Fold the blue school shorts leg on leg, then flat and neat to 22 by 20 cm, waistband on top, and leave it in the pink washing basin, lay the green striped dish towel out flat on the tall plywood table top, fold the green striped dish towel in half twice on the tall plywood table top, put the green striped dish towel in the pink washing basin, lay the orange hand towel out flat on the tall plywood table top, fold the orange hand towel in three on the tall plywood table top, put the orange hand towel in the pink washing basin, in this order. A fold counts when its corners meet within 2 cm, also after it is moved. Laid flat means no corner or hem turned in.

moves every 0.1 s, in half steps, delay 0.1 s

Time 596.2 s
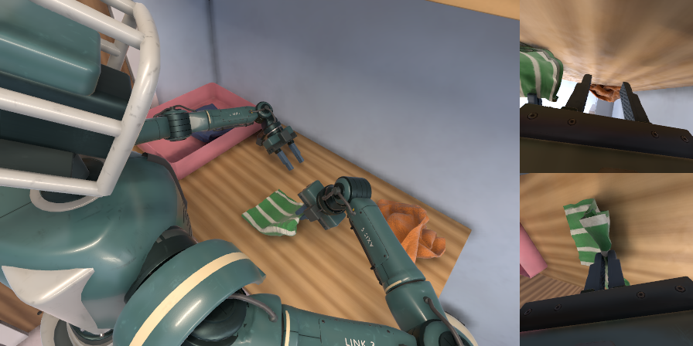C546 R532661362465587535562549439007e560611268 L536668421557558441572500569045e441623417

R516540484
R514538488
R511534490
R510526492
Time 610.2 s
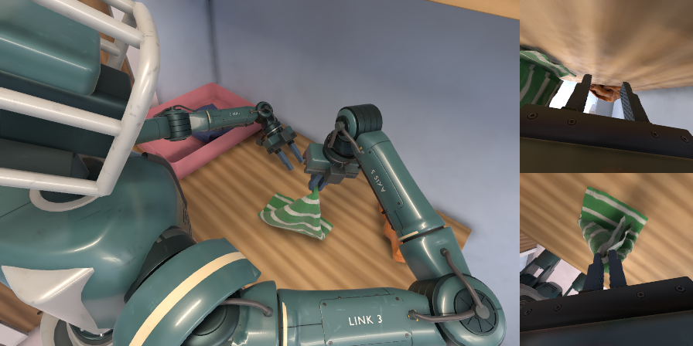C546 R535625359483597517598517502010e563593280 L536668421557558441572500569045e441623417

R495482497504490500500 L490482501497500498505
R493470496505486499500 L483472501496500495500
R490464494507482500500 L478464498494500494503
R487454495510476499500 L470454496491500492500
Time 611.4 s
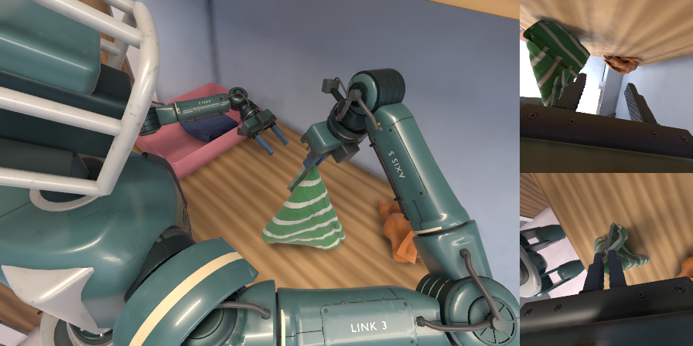C546 R528601355473592527584509554009e563587278 L517643417564538433572500569060e411625426

R489468496515472495500 L454464475491498492500
R489468496513472494500 L453466474492498493500
R488468493513472494500 L450468470492500493500
R488472493513472494500 L450470467491500492500
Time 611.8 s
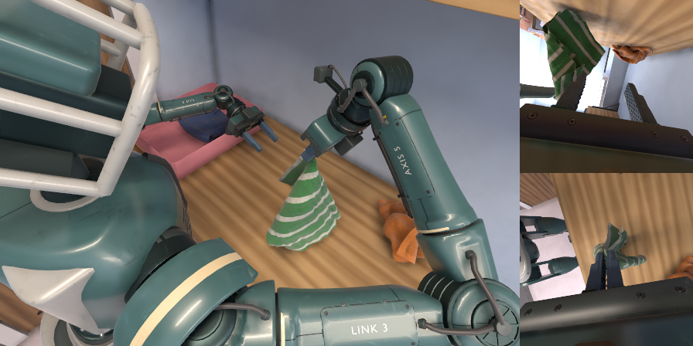C546 R526594354470590531571499571004e563585278 L508636412567531432571500570060e398625426

R490476494514472497500 L449472465492498490500
R489476496514472497500 L446474461492500490500
R490478497512474496500 L446476461492500493500
R490484497510476495500 L453482465492500493500
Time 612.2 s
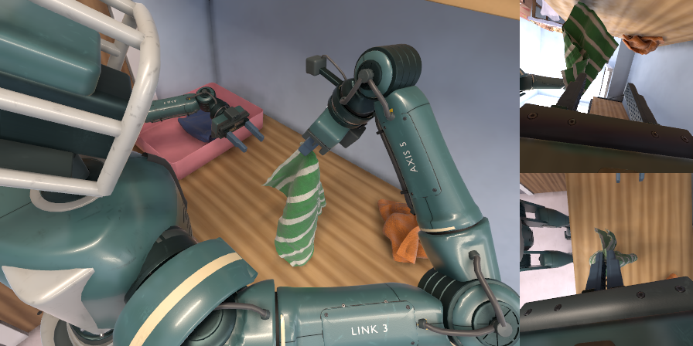C546 R523588353467588534555489583004e563585279 L496630404569523431571500571060e384624424

R493488496509480496500 L462486470494500494500
R497494498508486498500 L472490476496500495500
R498496499505490499500 L480494483497500498500
L489498491
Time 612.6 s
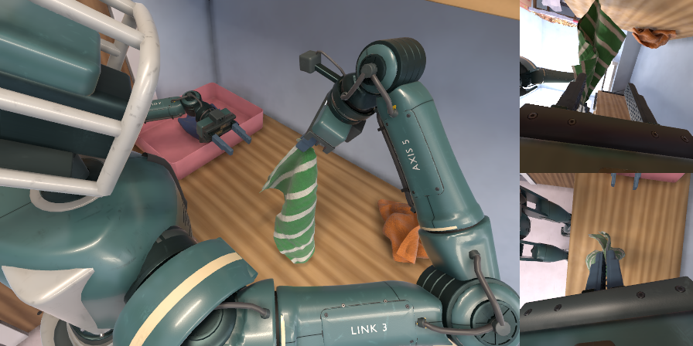C546 R522586352464587535544482588004e563586279 L489627399570518431570500571060e376623422

hold
hold
hold
hold
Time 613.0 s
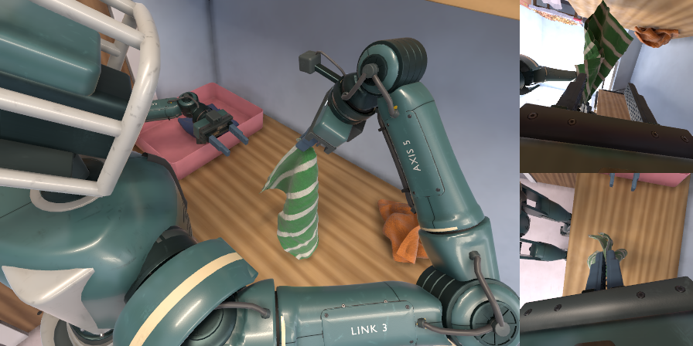C546 R522586352464587535542482589004e563586279 L488627398570517431570500571060e375623422

hold
hold
hold
hold
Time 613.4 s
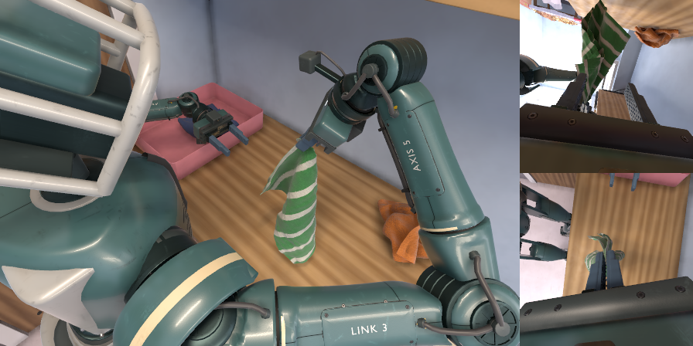C546 R522586352464587535542482589004e563586279 L488627398570517431570500571060e375623422

hold
hold
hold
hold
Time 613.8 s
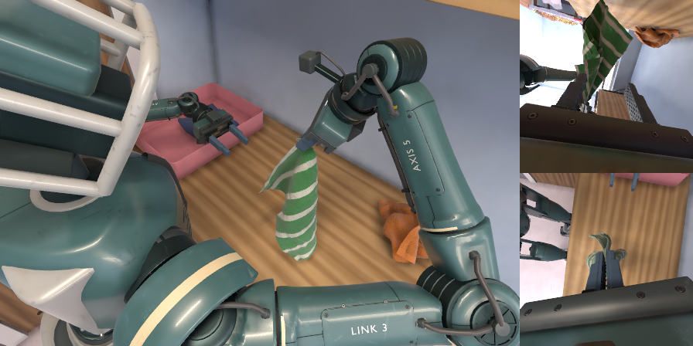C546 R522586352464587535542482589004e563586279 L488627398570517431570500571060e375623422

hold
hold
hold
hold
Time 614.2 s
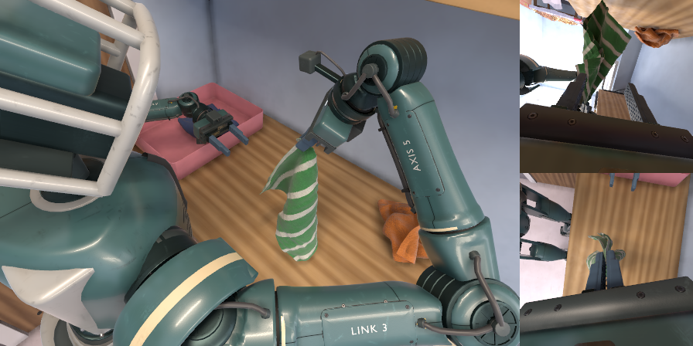C546 R522586352464587535542482589004e563586279 L488627398570517431570500571060e375623422

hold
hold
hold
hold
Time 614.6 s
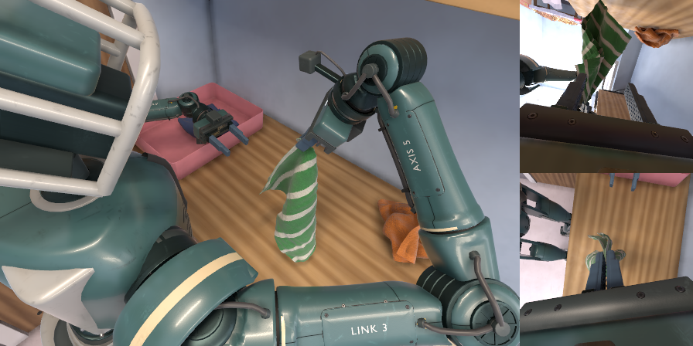C546 R522586352464587535542482589004e563586279 L488627398570517431570500571060e375623422

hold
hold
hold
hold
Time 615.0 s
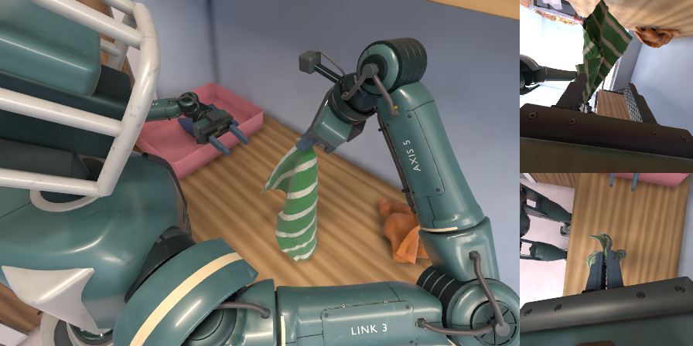C546 R522586352464587535542482589004e563586279 L488627398570517431570500571060e375623422

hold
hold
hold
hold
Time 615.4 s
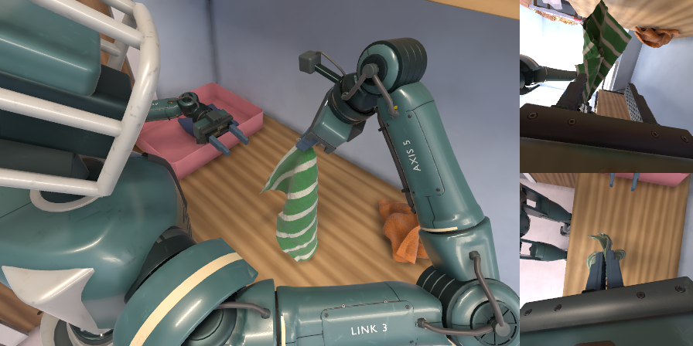C546 R522586352464587535542482589004e563586279 L488627398570517431570500571060e375623422

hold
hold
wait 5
R500502500498502496500
R497504501494506494500
